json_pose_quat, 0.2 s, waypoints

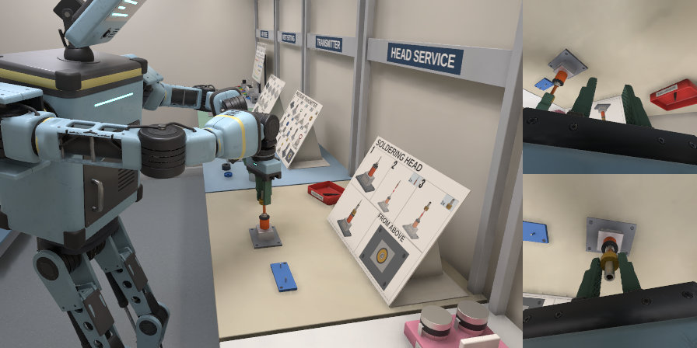R 489 73 127, 0 0 -100, -70 71 0, 25. L 417 259 147, 38 -26 -89, 44 89 -7, 38. Base. Camera 741 -915 592, -24 90 -36, 97 24 -3
{"right": {"position": [0.489, 0.073, 0.127], "rotation": [0.003, 0.381, -0.925, 0.001], "gripper": 0.025}, "left": {"position": [0.417, 0.259, 0.147], "rotation": [0.221, 0.214, 0.947, -0.087], "gripper": 0.038}, "base": [0.000, 0.000, 0.000]}

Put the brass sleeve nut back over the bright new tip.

{"right": {"position": [0.489, 0.074, 0.104], "rotation": [0.001, 0.379, -0.925, 0.005], "gripper": 0.014}, "left": {"rotation": [0.220, 0.214, 0.948, -0.086]}}
